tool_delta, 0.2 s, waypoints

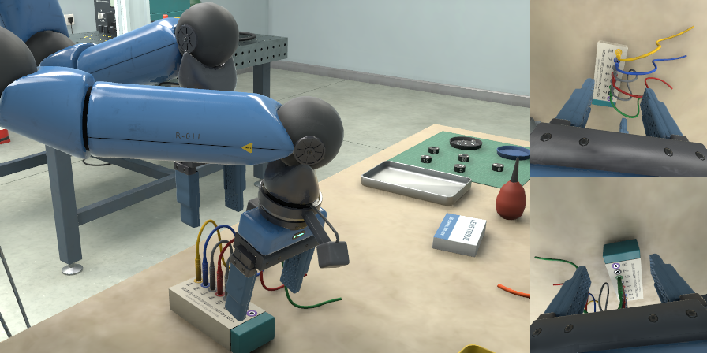R 1 397 651, -19 96 20, -73 0 -68, 80. L -68 327 744, 0 100 0, 73 0 68, 63. Base. Camera 482, 0 36 93, 100 0 0

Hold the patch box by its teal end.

R499501504 L500499501500500500500 B500500500
